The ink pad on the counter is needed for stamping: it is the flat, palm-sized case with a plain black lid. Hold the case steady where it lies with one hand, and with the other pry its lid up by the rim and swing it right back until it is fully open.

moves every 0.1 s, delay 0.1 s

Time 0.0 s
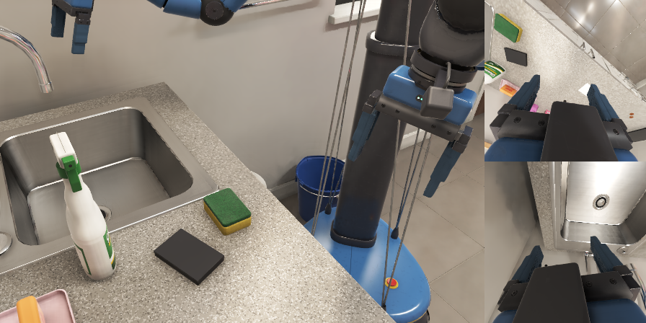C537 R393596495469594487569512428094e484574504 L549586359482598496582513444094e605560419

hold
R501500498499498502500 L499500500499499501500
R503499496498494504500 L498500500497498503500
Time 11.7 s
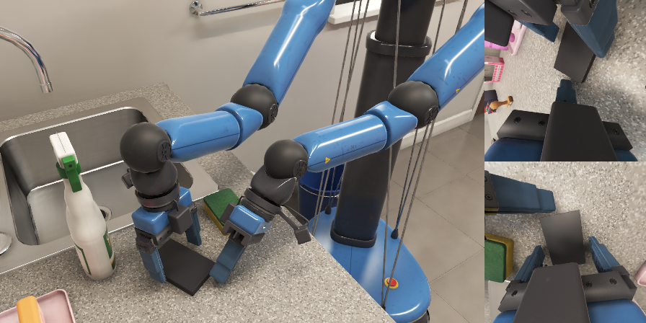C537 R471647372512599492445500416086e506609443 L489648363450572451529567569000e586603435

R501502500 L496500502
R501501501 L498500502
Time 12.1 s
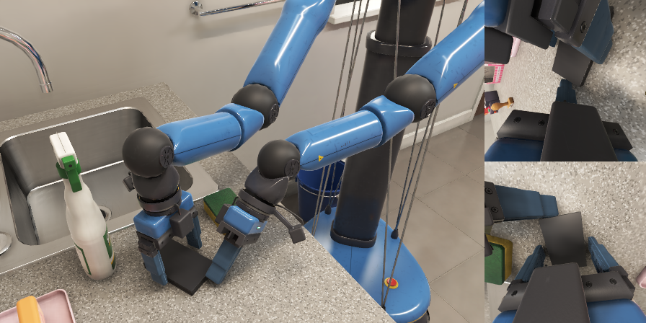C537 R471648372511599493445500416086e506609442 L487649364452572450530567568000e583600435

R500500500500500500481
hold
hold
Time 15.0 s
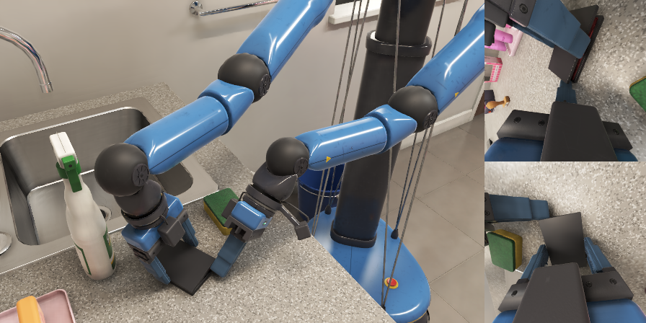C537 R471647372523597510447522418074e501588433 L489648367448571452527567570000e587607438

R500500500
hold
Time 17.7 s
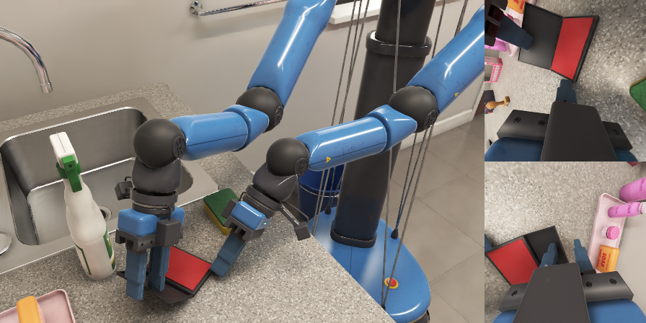C537 R462639348487587452443453432034e509610442 L489648367448571452526567570000e587607438

R499514496
R498510498500501500500
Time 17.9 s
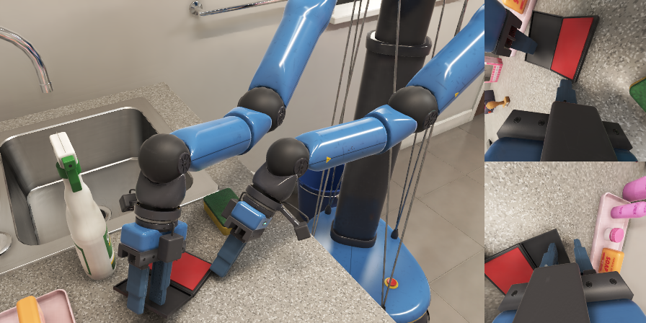C537 R462642346485587452443453433034e510610441 L489648367448571452526567570000e587607438

R499507499
hold
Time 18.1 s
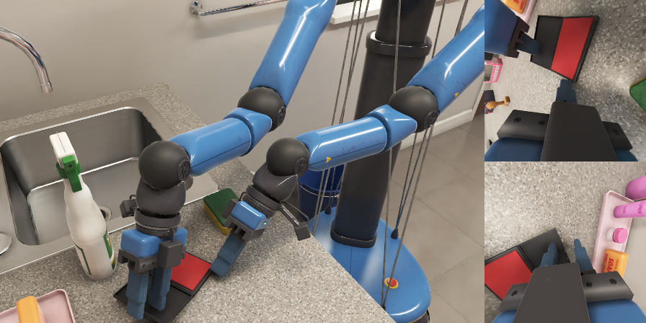C537 R462645345485587452442453434034e510610441 L489648367448571452526567570000e587607438

hold
R500497501 L501503501
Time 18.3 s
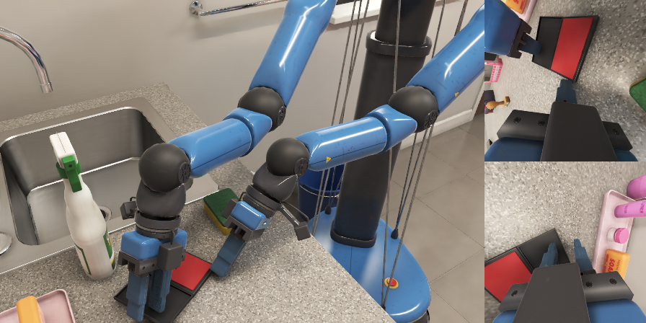C537 R462646345485586452442453434033e510610441 L489648367448571452526567570000e587607438

R501490503500500500540 L501501501
R503480509501500499540 L504496501501500500500
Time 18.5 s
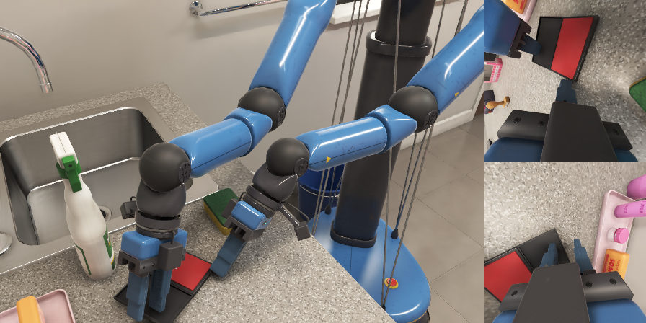C537 R462645345485586452442453434034e510610441 L489648367448571452526567570000e587607438

R504472515502499497540 L507489502502500501540
R505466523502499495540 L513479504501500502540
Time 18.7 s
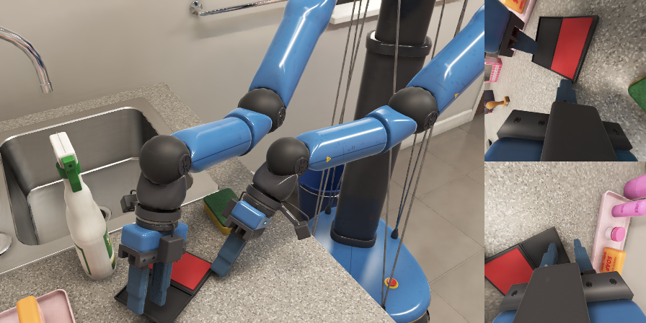C537 R462643346485587452442453434034e510611442 L489648367448571453527566570000e588608438

R504464531502499494540 L520473507500500501540
R503469538502498494540 L524471509500500500540
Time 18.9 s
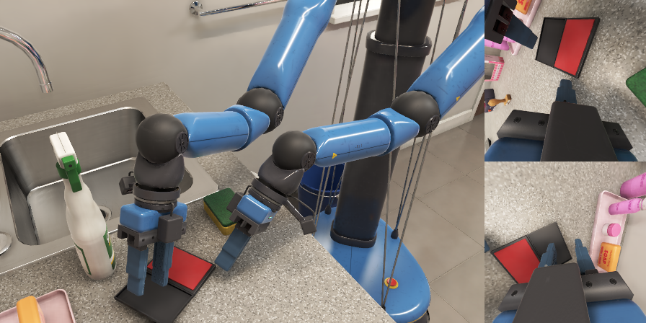C537 R463636350487588454441456433038e509611443 L491645367447571453526566571000e590612439

R500475542502498495535 L524471510500500500540
R499483538502499496500 L520476508500500500540
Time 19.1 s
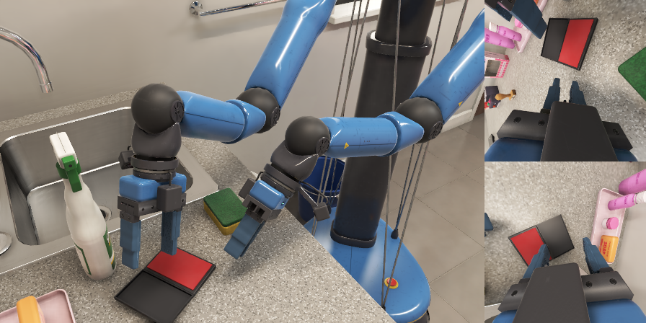C537 R464627360493589455439460431074e507612445 L497637370446570453525566571029e593616440

R498489530501499497500 L515483506500500499540
R498495516 L509491503500500499536
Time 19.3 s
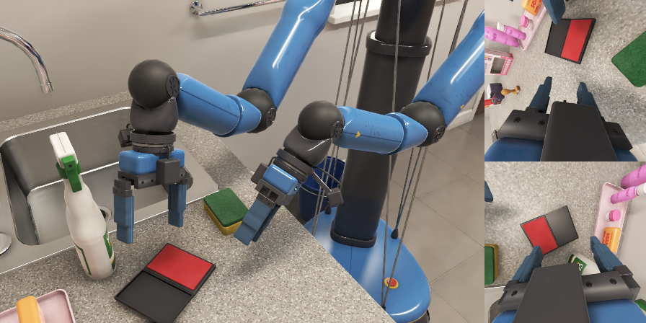C537 R463623367495589455439462431094e505614448 L501633372446570453525566571051e596619441

R500499505501500499500
hold
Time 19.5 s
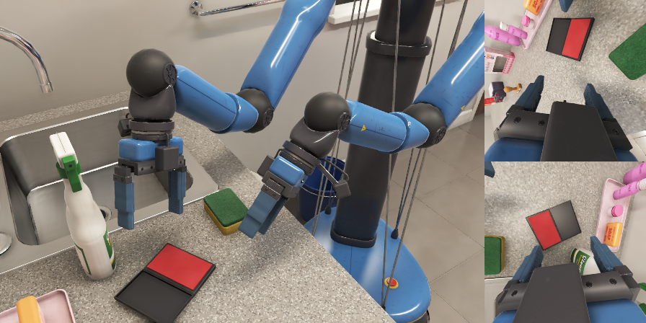C537 R463621373496590456439463430094e504615450 L504629373447571453526566571079e596619441

R500500499
hold
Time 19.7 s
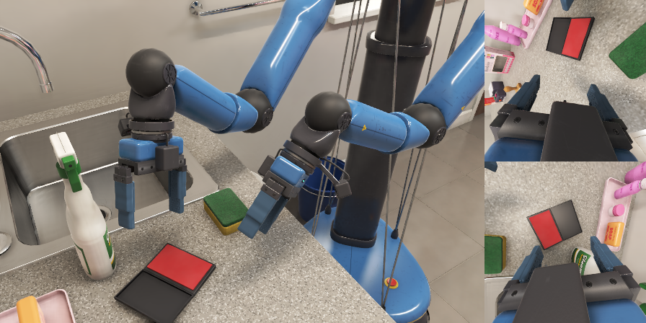C537 R463621373497590456438464430094e504615450 L504629373447571454526566571094e596619441

hold
R500499501
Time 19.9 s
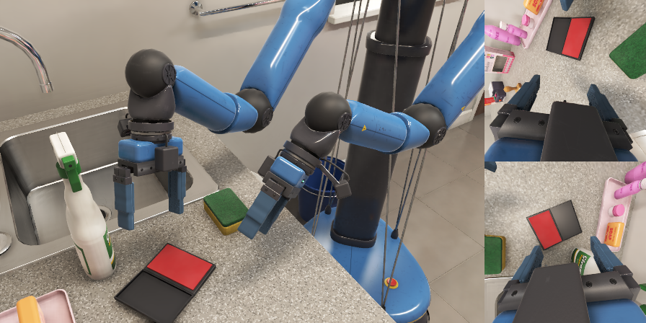C537 R463621373497590457438464430094e504615450 L504629373447571453526566571094e596619441

R500499501
R500499501 L500499500
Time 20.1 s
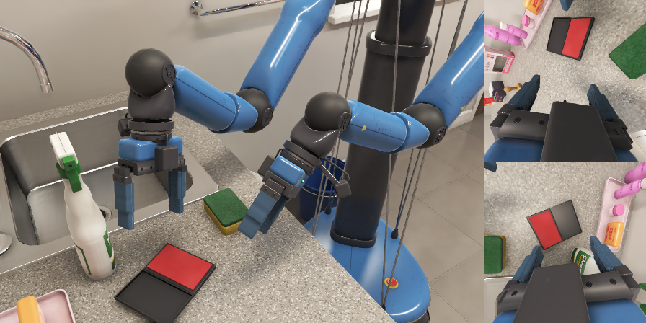C537 R463621373497590457438464430094e504615450 L504629373447571453526566571094e596619441

R500499501
hold
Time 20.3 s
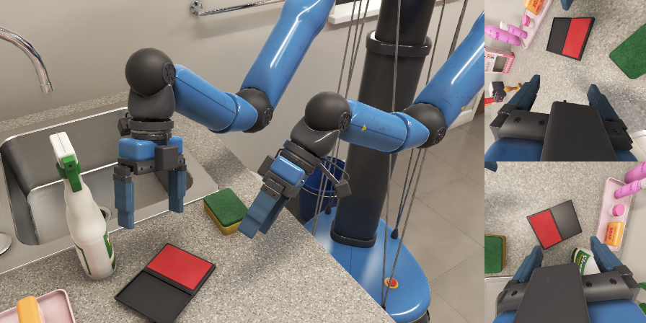C537 R463621373497590457438464430094e504615450 L504629373447571453526566571094e596619441

hold
hold
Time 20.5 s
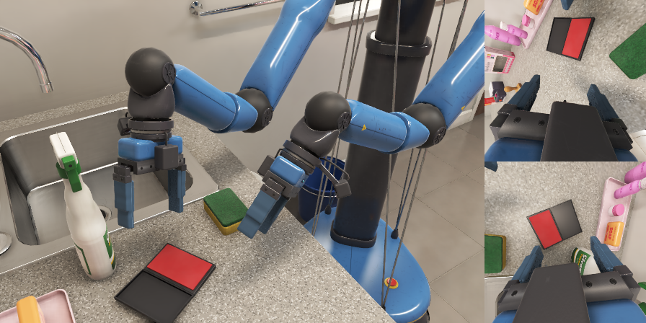C537 R463621373497590457438464430094e504615450 L504629373447571453526566571094e596619441

hold
hold
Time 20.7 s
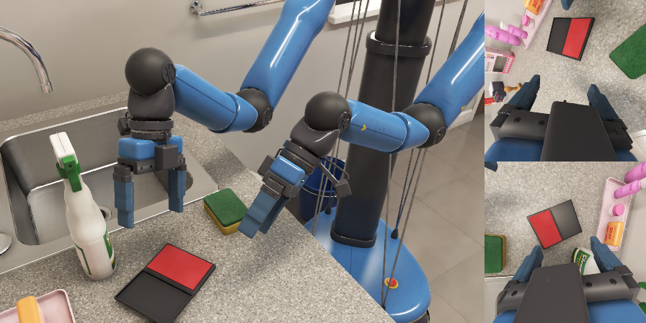C537 R463621373497590457438464430094e504615450 L504629373447571453526566571094e596619441

done
